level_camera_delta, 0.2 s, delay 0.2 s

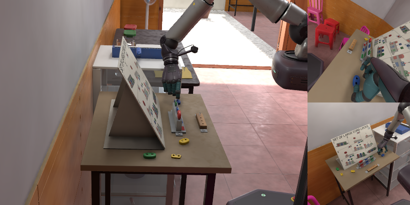R 127 566 1502, 20 98 -4, -8 -3 -100, 30, tips 16 16 107, 16 78 108, 6 44 74, -10 40 66, -22 39 59. Base. Camera 1373, 2 37 93, 100 -4 0

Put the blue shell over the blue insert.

R496505504504475481501t500500500i500501500m500500500r500500500l500500500 B500500500
